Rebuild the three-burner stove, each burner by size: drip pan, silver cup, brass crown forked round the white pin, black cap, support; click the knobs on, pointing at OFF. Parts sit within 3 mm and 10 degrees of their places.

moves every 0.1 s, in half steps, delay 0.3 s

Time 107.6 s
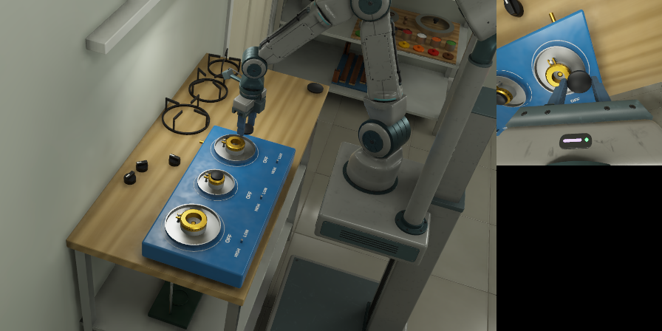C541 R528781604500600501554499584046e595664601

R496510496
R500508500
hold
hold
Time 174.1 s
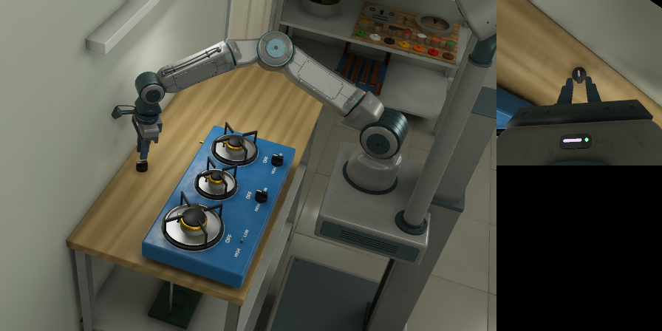C541 R455798588491599495461501592024e542716614

R500508500
R502518498
R500528498
R500534500
R500534500
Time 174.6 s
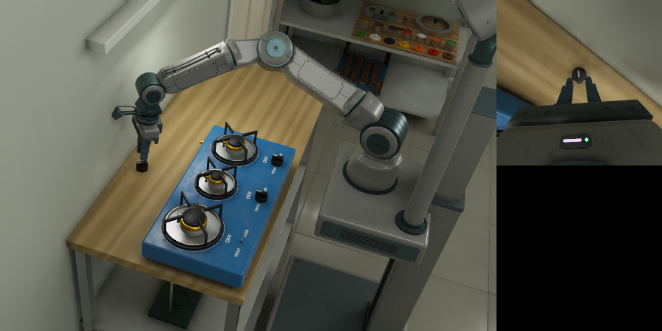C541 R455799588491599496461500592024e542716614

R500524500
R500514500
hold
hold
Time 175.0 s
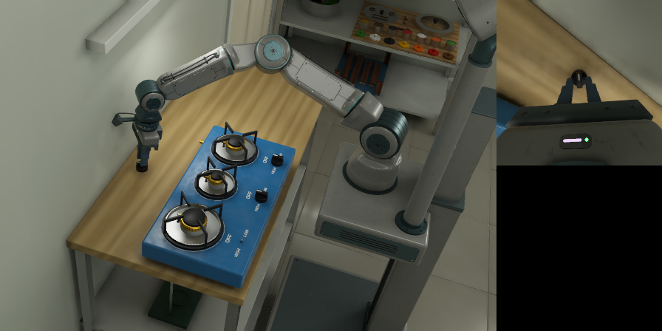C541 R455806588491599496461500592024e540719614

hold
R500500500500500500476
hold
hold
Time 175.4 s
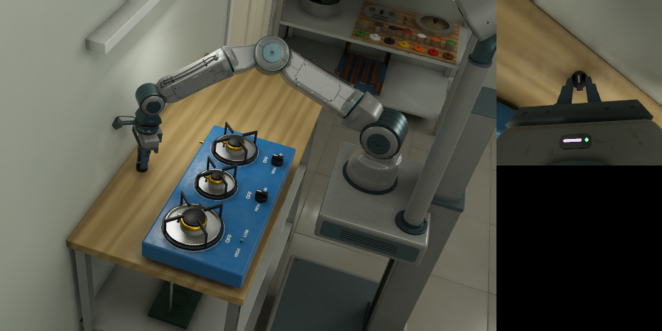C541 R455807588491599496461500592024e540720614

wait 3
R502492498
R504478496500502500500
R511450487500504500500
R523426474500506500500e524446496
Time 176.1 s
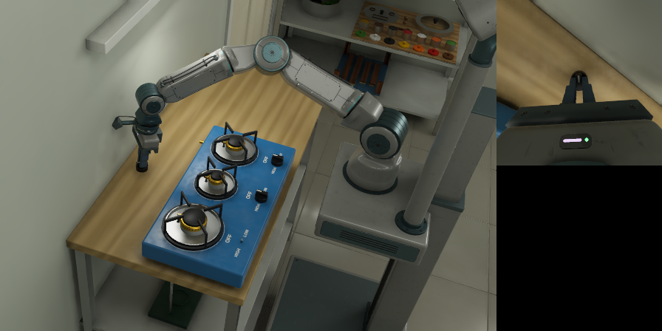C541 R455807588491599496461500592011e540719614

R545408450500512500500e537424492
R563402430500518500500e546408482
R579400411500522500500e555400469
R588404402500524500500e558400459
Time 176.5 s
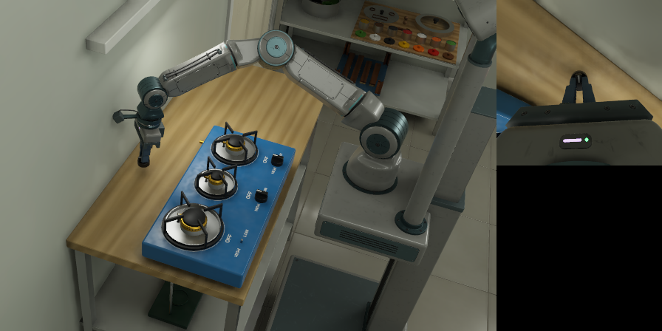C541 R459795584490599496464500593011e545709613

R592418396500526498500e559412451
R594436397500526498500e555424447
R592466396500526498500e547440446
R592486396498526500500e539450446
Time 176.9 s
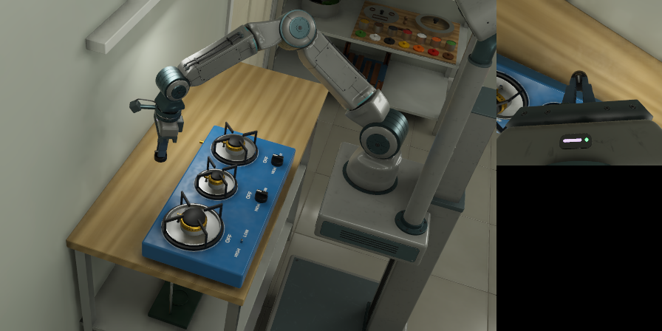C541 R475776566489599498479500598011e557688605

R593498394498526500500e536458443
R592500396500524500500e532466441
R592500396500524500500e530472441
R592502398500526500500
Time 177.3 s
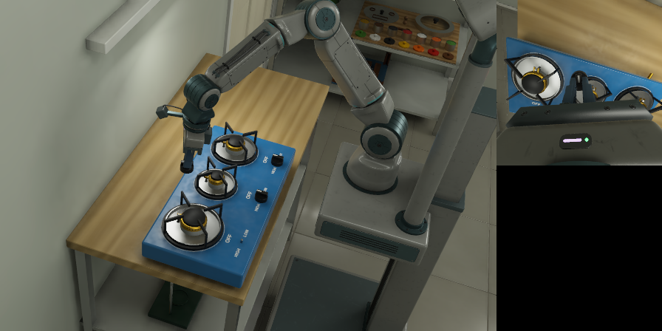C541 R495769545489599500498500600011e566677594

R590510400498526498500
R586520404498524498500
R572538421500520500500
R556552439500516500500
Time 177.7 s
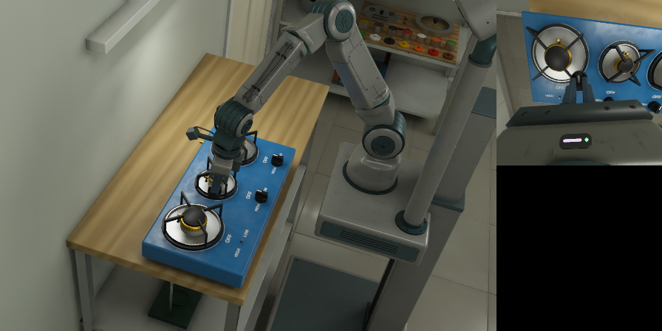C541 R514770524489599502516500599011e572672581

R534558463
R516552481498504500500e474520481
R504534496
R502518500
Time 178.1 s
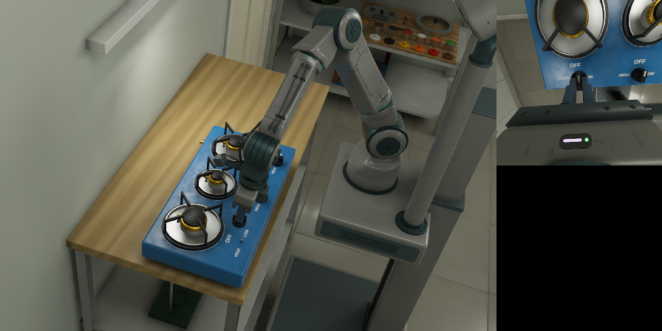C541 R528778508490599504530499596011e571674570

R500506500
hold
hold
hold
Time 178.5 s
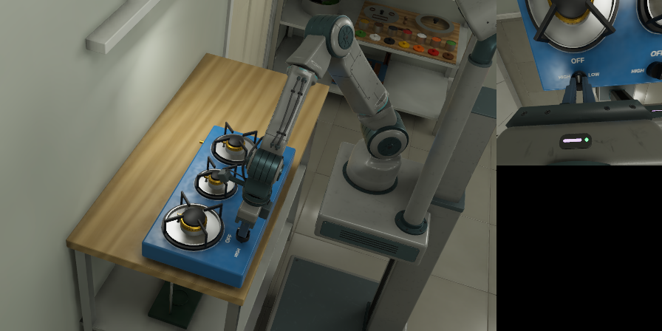C541 R530785507490599503530500595011e568676569

R500500500
R500504502
R500508502
R500508502
R500508500
R500510500
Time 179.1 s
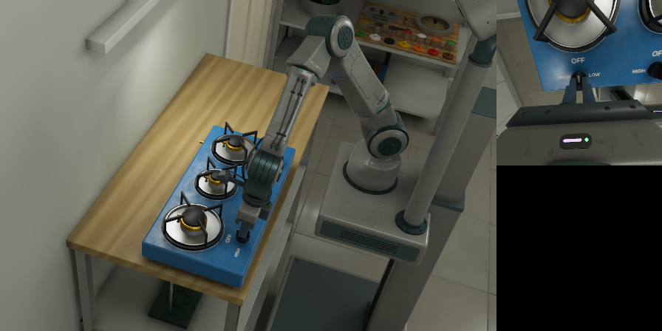C541 R529785507490599503530500595011e568676569

R500510500
R500510500
R500510500
R500510500
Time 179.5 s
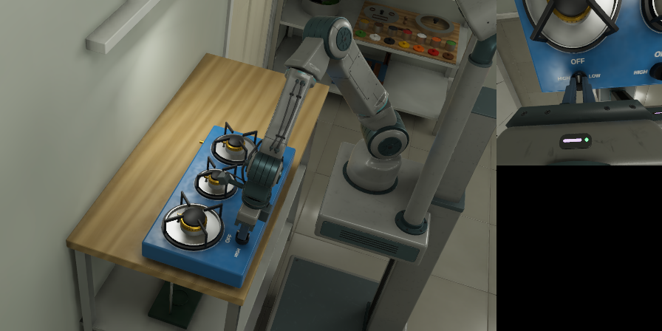C541 R529787507490599503530500595011e567677569

R500506500
hold
hold
R500508500
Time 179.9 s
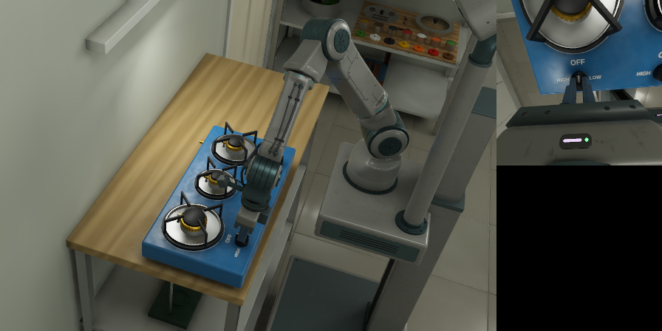C541 R529789507490599503530500595011e566677568

R500514500
R500520500
R500524500500500498500
R500526500
R500528500
